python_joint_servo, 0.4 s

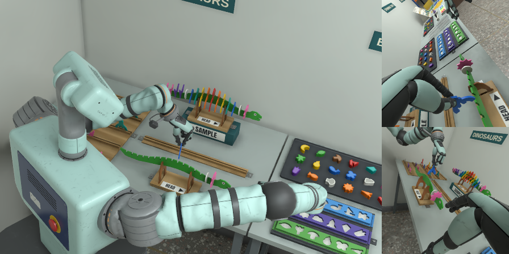R joints 95 58 -129 70 -149 -69 -69, 500 -236 172, -32 32 -89, 41 89 17, 81, tips 13 -10 103, 18 89 104, 3 90 105. L joints 41 31 -25 109 81 -105 36, 481 102 190, -1 3 -100, -69 72 3, 0, tips 13 -31 105, 14 -44 106, 5 -37 56. Torso joints 311. Base. Camera -416 -812 1354, 54 53 -65, 74 -67 7
right.servo_j([1.654, 1.015, -2.256, 1.226, -2.601, -1.202, -1.210])
right.gripper.move(0.081)
right.move_thumb(0.013, -0.010, 0.103)
right.move_index(0.018, 0.089, 0.104)
right.move_middle(0.003, 0.090, 0.105)
left.servo_j([0.712, 0.534, -0.428, 1.896, 1.417, -1.828, 0.632])
left.gripper.move(0.000)
left.move_thumb(0.013, -0.031, 0.105)
left.move_index(0.014, -0.044, 0.106)
left.move_middle(0.005, -0.037, 0.056)
torso.move(0.311)
base.move(0.000, 0.000, 0.000)

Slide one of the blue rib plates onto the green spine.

right.servo_j([1.654, 1.016, -2.256, 1.228, -2.601, -1.202, -1.210])
left.servo_j([0.828, 0.381, -0.500, 1.654, 1.447, -1.742, 0.335])
left.move_thumb(0.014, -0.038, 0.103)
left.move_index(0.015, -0.038, 0.104)
